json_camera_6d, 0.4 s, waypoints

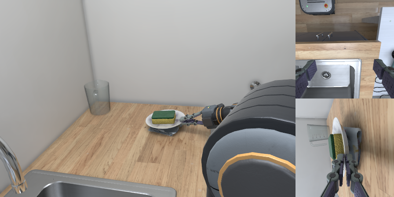R 150 90 999, -75 17 63, 36 92 18, 3. L 83 238 220, 6 91 40, -24 40 -88, 106. Camera 546, -6 -91 -40
{"right": {"position": [0.150, 0.090, 0.999], "rotation": [0.550, -0.365, 0.751, 0.361, 0.915, 0.180], "gripper": 0.003}, "left": {"position": [0.083, 0.238, 0.220], "rotation": [0.969, 0.045, -0.242, -0.239, 0.401, -0.884], "gripper": 0.106}}

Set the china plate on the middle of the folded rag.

{"right": {"position": [0.153, 0.112, 1.008], "rotation": [0.558, -0.360, 0.748, 0.352, 0.919, 0.180], "gripper": 0.000}, "left": {"position": [0.083, 0.238, 0.219], "rotation": [0.969, 0.046, -0.242, -0.239, 0.402, -0.884], "gripper": 0.106}}
